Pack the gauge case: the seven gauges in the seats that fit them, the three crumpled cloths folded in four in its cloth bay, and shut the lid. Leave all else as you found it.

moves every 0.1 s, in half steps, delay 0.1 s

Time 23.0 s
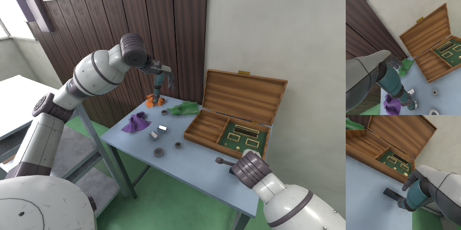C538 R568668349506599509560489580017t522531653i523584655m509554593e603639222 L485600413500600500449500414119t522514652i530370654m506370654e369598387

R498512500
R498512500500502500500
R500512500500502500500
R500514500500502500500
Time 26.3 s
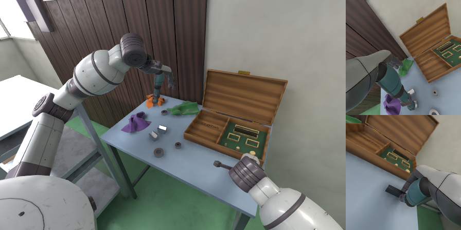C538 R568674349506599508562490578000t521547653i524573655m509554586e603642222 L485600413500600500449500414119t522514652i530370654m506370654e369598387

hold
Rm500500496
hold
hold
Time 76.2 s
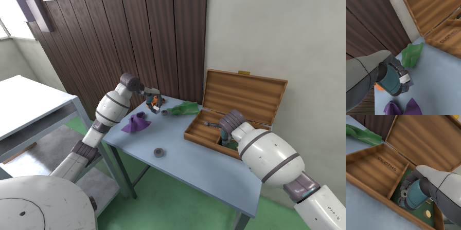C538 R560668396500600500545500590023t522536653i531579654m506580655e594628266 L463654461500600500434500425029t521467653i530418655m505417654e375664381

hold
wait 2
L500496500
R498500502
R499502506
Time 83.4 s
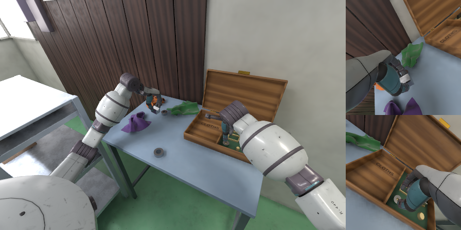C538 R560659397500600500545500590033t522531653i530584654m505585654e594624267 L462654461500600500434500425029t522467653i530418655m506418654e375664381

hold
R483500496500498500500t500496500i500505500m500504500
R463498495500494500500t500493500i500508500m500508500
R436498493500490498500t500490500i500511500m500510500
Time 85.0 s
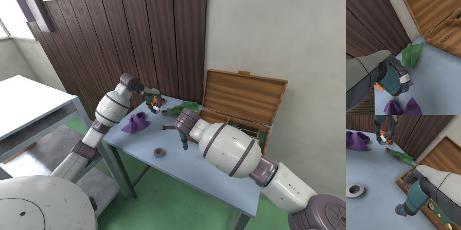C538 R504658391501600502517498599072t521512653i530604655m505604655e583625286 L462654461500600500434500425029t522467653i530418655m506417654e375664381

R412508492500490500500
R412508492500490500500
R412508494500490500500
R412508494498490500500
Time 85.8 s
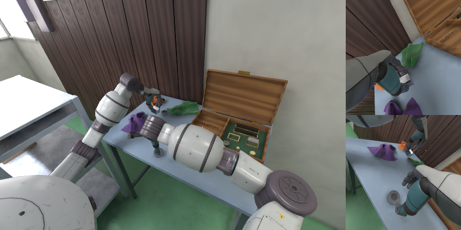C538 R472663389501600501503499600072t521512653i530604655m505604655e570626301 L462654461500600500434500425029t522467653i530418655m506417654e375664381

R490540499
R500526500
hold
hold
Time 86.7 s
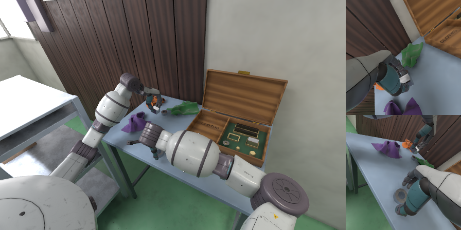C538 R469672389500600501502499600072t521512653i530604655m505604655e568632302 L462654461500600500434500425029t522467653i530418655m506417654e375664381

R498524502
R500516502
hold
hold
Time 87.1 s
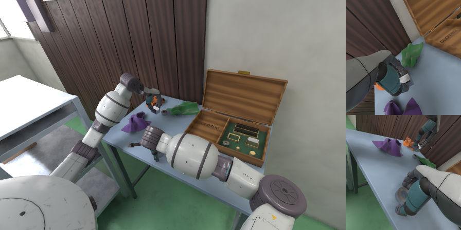C538 R469676389500600501502499600072t521512653i530604655m505604655e568634302 L462654461500600500434500425029t522467653i530418655m506417654e375664381

R500500498
hold
Rt500504500i500498500m500498500
R500500500t500507500i500495500m500495500
Rt500510500i500491500m500491500
Rt500511500i500489500m500490500
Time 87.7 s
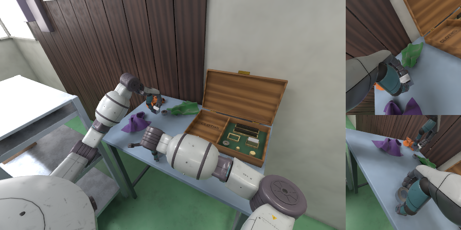C538 R469676389500600501502499600067t521515653i530602655m505602655e568634302 L462654461500600500434500425029t522467653i530418655m506417654e375664381

Rt500510500i500489500m500489500
Rt500509500i500489500m500489500
Rt500497500i499500500m501500500
Rt501511498i499494499m501498499
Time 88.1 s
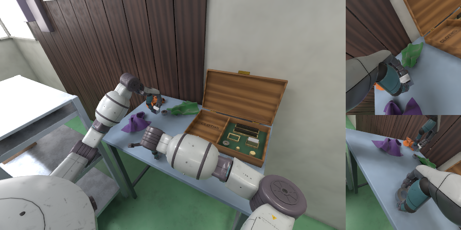C538 R469676389500600501502499600047t521524653i530591655m505591655e568634302 L462654461500600500434500425029t522467653i530418655m506417654e375664381

Rt502525494i499486496m501494497
Rt503535490i500479494m500489496
Rt503532491
Rt503534490i500477494m500487496
Rm500487497
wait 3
R500480500
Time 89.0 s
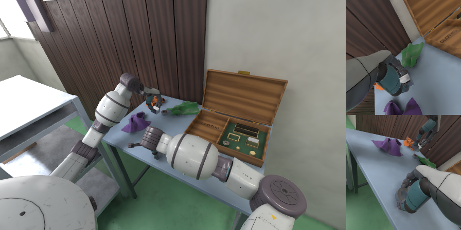C538 R469676389500600501502499600044t522526653i531590654m505591655e568634302 L462654461500600500434500425029t522467653i530418655m506417654e375664381

R502460498
R508438497500500500500
R518430496
R542442494
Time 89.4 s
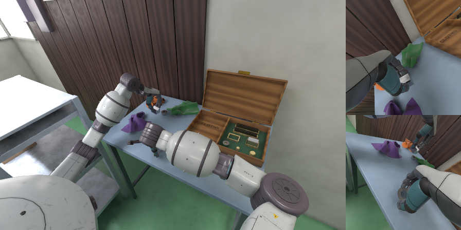C538 R470668389500600501502499600044t522526653i531590654m505591655e569628302 L462654461500600500434500425029t522467653i530418655m506417654e375664381

R565464491
R583484490
R591490489500498500500
R593492487
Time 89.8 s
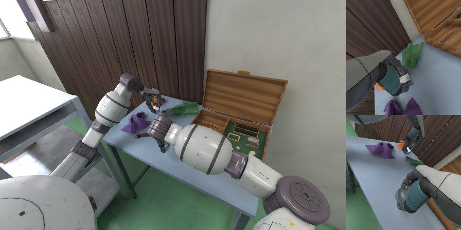C538 R481662388500600501502499600044t522526653i531590654m505591655e576626295 L462654461500600500434500425029t522467653i530418655m506417654e375664381

R593492487
R591492487
R591492487498498500500
R591492489
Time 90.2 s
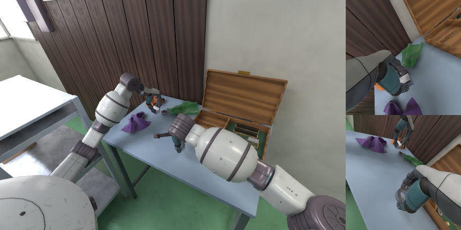C538 R503660385500600501501499600044t522526653i531590654m505591655e588626278 L462654461500600500434500425029t522467653i530418655m506417654e375664381

R591492489
R591492489
R593492487
R593492487500498500500
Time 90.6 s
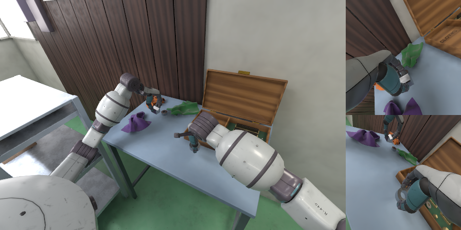C538 R520659383500600500500500600044t522526653i531590654m505591655e593626269 L462654461500600500434500425029t522467653i530418655m506417654e375664381

R591492487
R591492489
R592494491e519494449
R592496493500500500500e516494453
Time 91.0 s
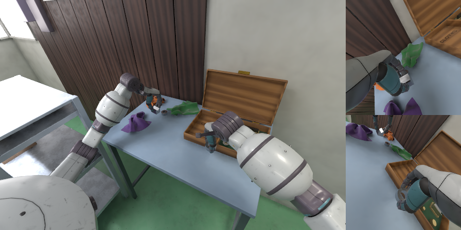C538 R541658381500600500499500600044t522526653i531590654m505591655e599626255 L462654461500600500434500425029t522467653i530418655m506417654e375664381

R592498495e513498460
R592498495e511500462
R592498495500498500500e509500466
R592496497e508498471
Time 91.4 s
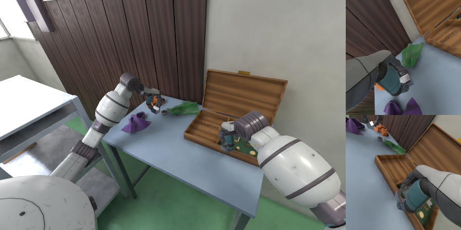C538 R558658380500600500499500600044t522526653i531590654m505591655e601626249 L462654461500600500434500425029t522467653i530418655m506417654e375664381

R594498495
R592496495502500498500
R588500496
R574514496
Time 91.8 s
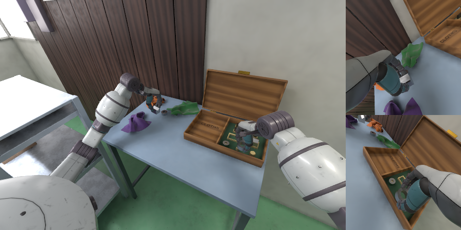C538 R579658379500600500498500600044t522526653i531590654m505591655e602626242 L462654461500600500434500425029t522467653i530418655m506417654e375664381

R556532496500500500500
R530542498
R512542498
R500524500
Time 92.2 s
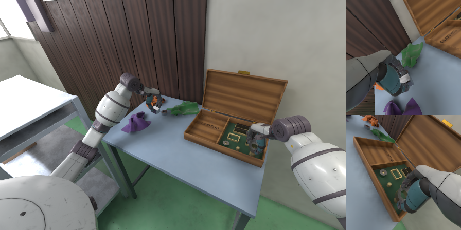C538 R589664379500600500498500600044t522526653i531590654m505591655e602629241 L462654461500600500434500425029t522467653i530418655m506417654e375664381

R498506498
hold
hold
R500500500
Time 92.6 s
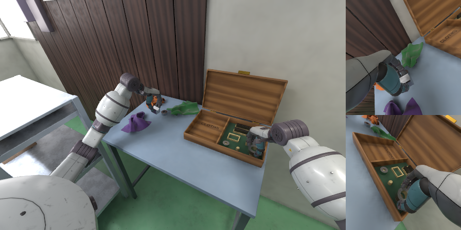C538 R589667379500600500498500600044t522526653i531590654m505591655e602630240 L462654461500600500434500425029t522467653i530418655m506417654e375664381

R500502500
R498504498
R498506498
R498508498
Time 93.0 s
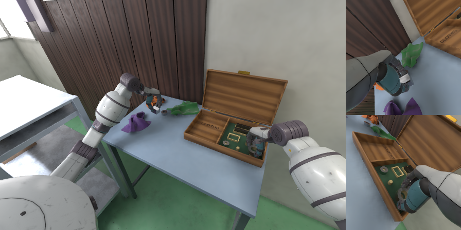C538 R589668379500600500498500600044t522526653i531590654m505591655e602631240 L462654461500600500434500425029t522467653i530418655m506417654e375664381

R500508498
R500506498
R500508498
R500496498
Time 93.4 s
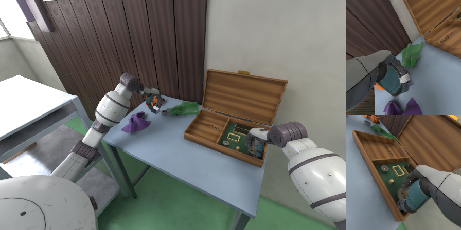C538 R589670379500600500498500600043t521526653i531590654m505591655e602631240 L462654461500600500434500425029t522467653i530418655m506417654e375664381

hold
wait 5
R500498500
R500500502
R500502502
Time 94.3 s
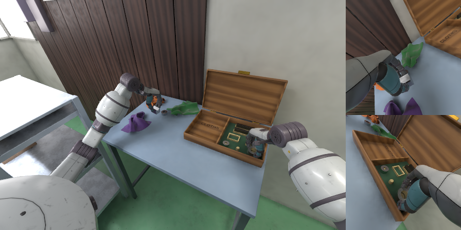C538 R589670379500600500498500600043t522526653i531590654m505591655e602631240 L462654461500600500434500425029t522467653i530418655m506417654e375664381

R500502500
R500498500
hold
hold
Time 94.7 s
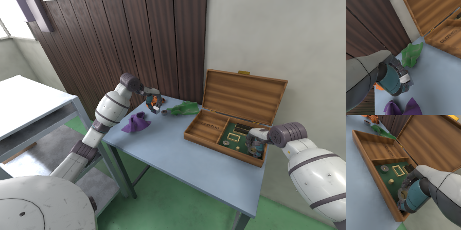C538 R589670379500600501498499600043t522526653i531590654m505591655e602632240 L462654461500600500434500425029t522467653i530418655m506417654e375664381

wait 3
Rt502532491i499479495m501487496
R500500500t501516497i499490498m500494498
Rt501500500i501500500m499500500
Rt500499500i500501500m500501500
Rm500501500
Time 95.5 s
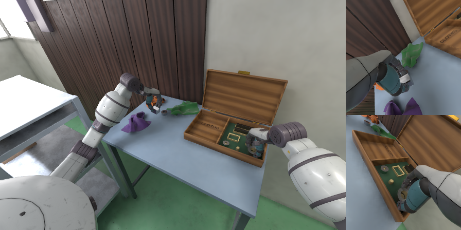C538 R589670379500600501498499600046t522525653i531591654m505591655e602632240 L462654461500600500434500425029t522467653i530418655m506417654e375664381

Rt500499500i500501500m500501500
Rt500499500i500501500m500502500
Rt500495500i500504500m500505500
Rt500494500i499505500m500506500
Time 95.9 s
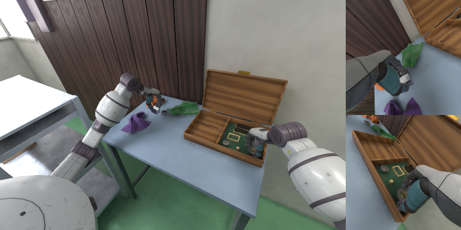C538 R589670379500600501498499600048t521524653i531593654m505592655e602632240 L462654461500600500434500425029t522467653i530418655m506417654e375664381

Rt500493500i499503500m500506500
hold
Rt500493500i500498500m501504500
hold
R500500498t501492501i500499500
R500496498m500503500
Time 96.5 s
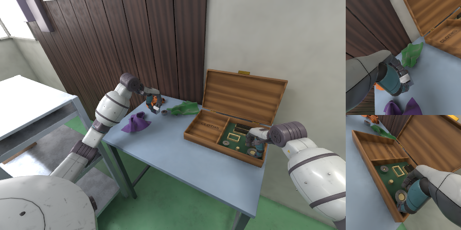C538 R589669379500600501498499600052t521523653i530595654m506596654e602631240 L462654461500600500434500425029t522467653i530418655m506417654e375664381

R500492498t501492501
R500490500
R498482500t502493500m499500500
R498474500m499497500e501484504
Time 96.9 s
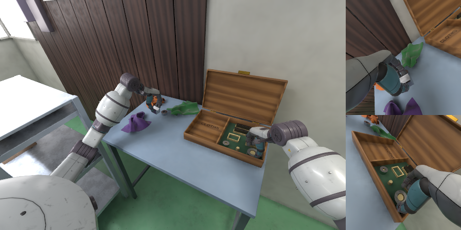C538 R590668379500600500498500600057t520519653i530595654m506599654e602631241 L462654461500600500434500425029t522467653i530418655m506417654e375664381

R498462500t502496500e501476506
R498448500e501470506
R500454500t500503500e501474506
R500476500t499505500e501484504
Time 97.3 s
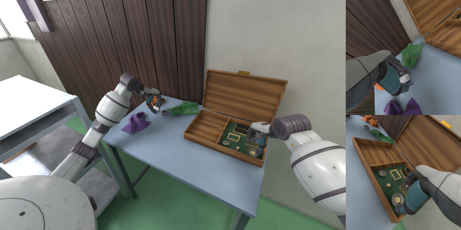C538 R589659380501600500498500600059t522515653i530595654m505596654e602625242 L462654461500600500434500425029t522467653i530418655m506417654e375664381

Rt499505500
hold
hold
R501496496 L509496495
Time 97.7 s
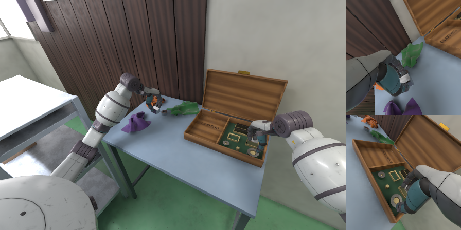C538 R589658380500600500498500600055t521520653i530595654m505596654e602625242 L462654461500600500434500425029t522467653i530418655m506417654e375664381

R503490490500502500500 L526496486500498500500
R505482481500506500500 L551498475
R509474475500508500500 L572498466500496500500
R510470472500510500500 L584496462500496500500
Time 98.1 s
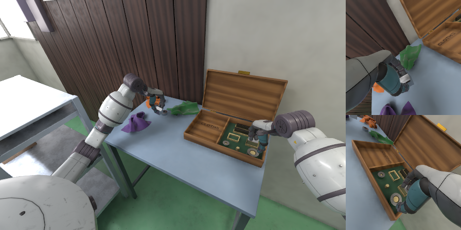C538 R590655377501600500501500600055t521520653i530595654m505596654e603624239 L472654457500600500435500424029t522467653i530418655m506417654e380665382

R510470470500510502500 L585496460500496500500
R508472471498510502500 L585496460500496500500
R508474469498510500500 L583496460500496500500
R507476467500510500500 L585496460500496500500
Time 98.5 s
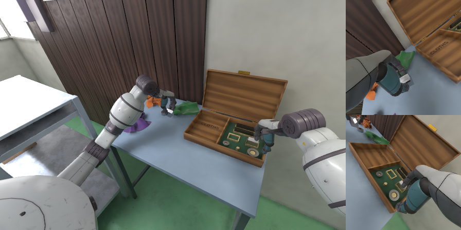C538 R592650371500600500508500600055t521520653i530595654m505596654e604622235 L487654450500600500437500422029t522467653i530418655m506417654e390666382

R507478465500508500500 L586498462500496500500
R509480462 L587498460502496500500
R507482463500504500500 L585496460502496500500
R507484461500504500500 L583498460500496500500
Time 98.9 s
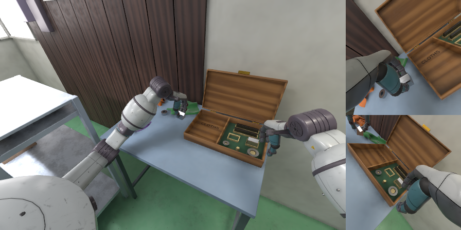C538 R594646364500600500512500599055t521520653i530595654m505596654e605620229 L505654442500600500440500420029t522467653i530418655m506417654e403666382

R505484461500504500500 L584496462500496500500
R507484461498504500500 L585496460500496500500e564488493
R507484463498506500500 L585496460500496500500e564486493
R505484461 L585498460500496500500
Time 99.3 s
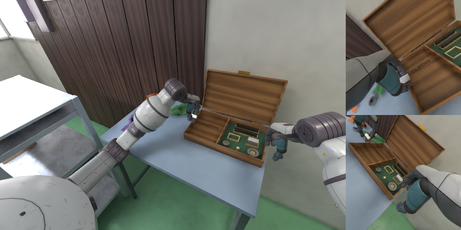C538 R595642355500600500517500599055t521520653i530595654m505596654e605619220 L524654433500600500442500418029t522467653i530418655m506417654e420663380

R505484461500504500500 L586498462502496500500
R507484461500504500500 L585496460502494500500
R507484461500506500500 L585496460e563480485
R505484461 L585496460500496500500e546454500
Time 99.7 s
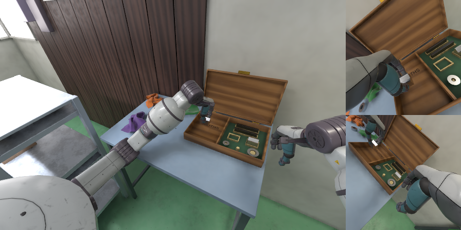C538 R596639348500600500519500598055t521520653i530595654m505596654e605618214 L540654426500600500445500416029t522467653i530418655m506417654e431662378

R505484461500504500500 L583498460500496500500e535440507
R505484461500504500500 L583496460500496498500e546450498
R507484461500506500500 L583496460500496498500e560468482
R507484461 L585496460502496498500e571478472
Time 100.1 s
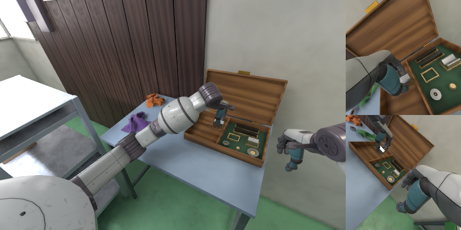C538 R597636339500600500523500597055t521520653i530595654m505596654e605617205 L560654417500600500448500415029t522467653i530418655m506417654e445651376

R507486461498504502500 L584498462502496500500e570480468
R507486461498504500500 L572512468500496500500e558488470
R507484461500506500500 L551532477e537504477
R503486465500504500500 L528550486t503465487i500523492m500511496e514522484
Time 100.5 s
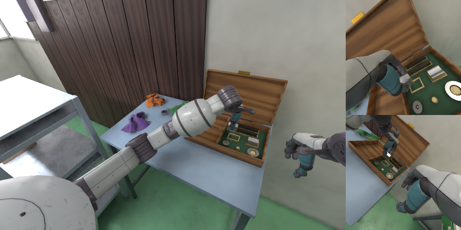C538 R599633331500600500526500596055t521520653i530595654m505596654e604616198 L575657410499600500450499413029t522467653i530418655m506417654e457648370

R500488474 L509550495e497530492
R500492486500502500500 L500534500e492522497
R501496494 Le494510501
hold
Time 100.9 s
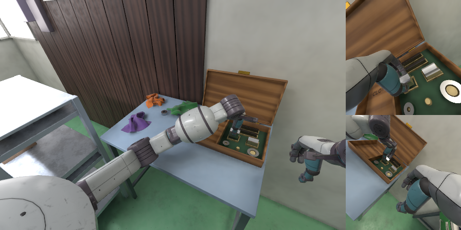C538 R599631328500600500528500596055t521520653i530595654m505596654e603616195 L576665410500600500450500413029t522467653i531418655m506417654e457652369

L500496498
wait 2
L500498500
L500502498
L499504496
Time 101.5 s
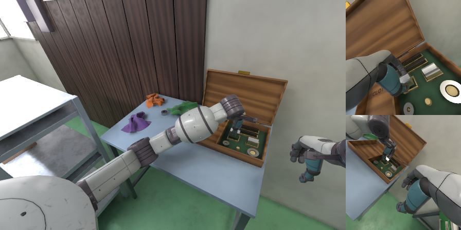C538 R599631328500600500528500596055t521520653i530595654m505596654e603616195 L576665410500600500450500413029t522467653i531418655m506417654e457652369

L499506496500498500500
L499506496
L500506498
L500506500
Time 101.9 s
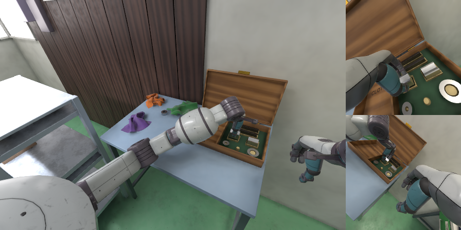C538 R599631328500600500528500596055t521520653i530595654m505596654e603616195 L576667409500600500451500413029t522467653i531418655m506417654e457654369

L498504500
L498506498
L500506500
L500506500
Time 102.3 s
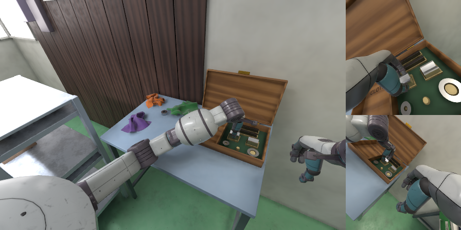C538 R599631328500600500528500596055t521520653i530595654m505596654e603616195 L576669409500600500451500413029t521467653i531418655m506417654e456655369

L500506500
L500506500
L500508500
L500506498
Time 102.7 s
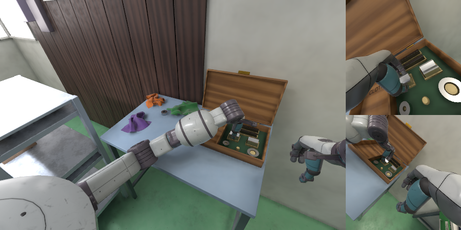C538 R599631328500600500528500596055t521520653i530595654m505596654e603616195 L576670409500600500451500413029t521467653i531418655m506417654e456656368

L500506500
L500506500
L500498500
hold
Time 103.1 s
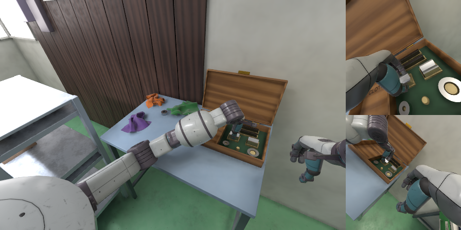C538 R599631327500600500528500596055t521520653i530595654m505596654e603616195 L576670409500600500451500413029t521467653i531418655m506417654e456656368

hold
Lt505465488
hold
hold
L500502500t503478494i499514497m500507498
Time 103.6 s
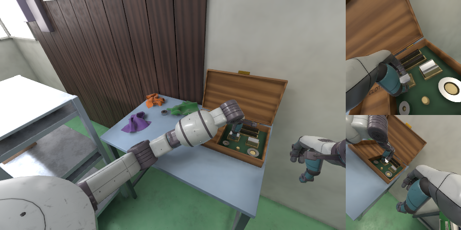C538 R599631328500600500528500596055t521520653i530595654m505596654e603616195 L576670409500600500451500413029t522467653i531418655m506417654e456656368

Lt500496499i500502499m500501499
Lt500501500i500499500m500499500
hold
Li500499500m500499500
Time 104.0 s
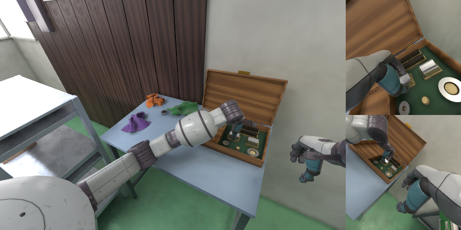C538 R599631328500600500528500596055t521520653i530595654m505596654e603616195 L576670409500600500451500413033t522469653i531416655m506415654e456656368

Lt500500499m500499500
Lt500503500i500496500m500496500
Lt500507500i500493500m500493500
Lt500506500i499494500m500494500
Lt500503500i499498500m500498500
Lt500499500m500501500
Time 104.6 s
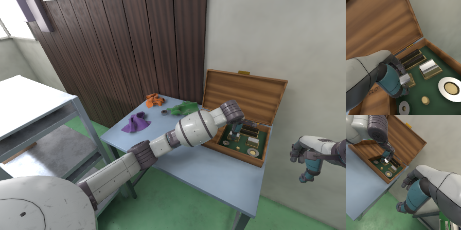C538 R599631328500600500528500596055t521520653i530595654m505596654e603616195 L576671409500600500451500413046t521475653i530409655m506409654e456656368

hold
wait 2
L500498500
L500494500
L500492500
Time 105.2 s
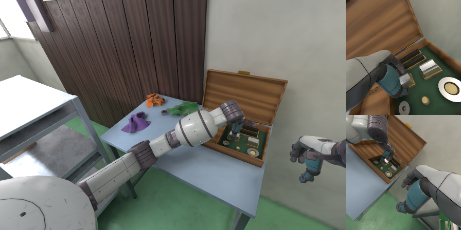C538 R599631328500600500528500596055t521520653i530595654m505596654e603616195 L576670409500600500451500413043t522474653i530410655m506410654e456656368

hold
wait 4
L502500500
hold
hold
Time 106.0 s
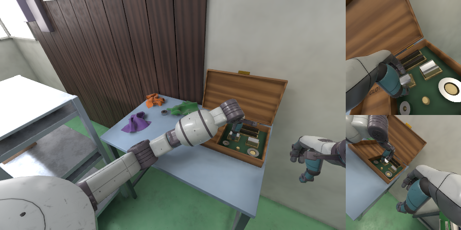C538 R599631328500600500528500596055t521520653i530595654m505596654e603616195 L576670409500600500451500413043t522474653i530410655m506410654e456656368

hold
L500482500
L498462498
L492438501
L485432506
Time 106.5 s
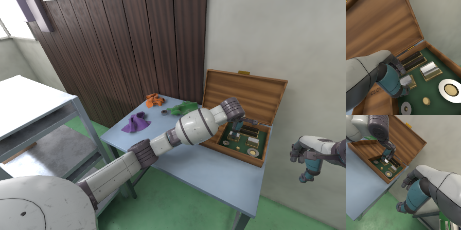C538 R599631328500600500528500596055t521520653i530595654m505596654e603616195 L576666409500600500451500413043t522474653i530410655m506410654e457654369

L465446521
L446472536
L430490550e442504532
L425498555500498500500e436508531
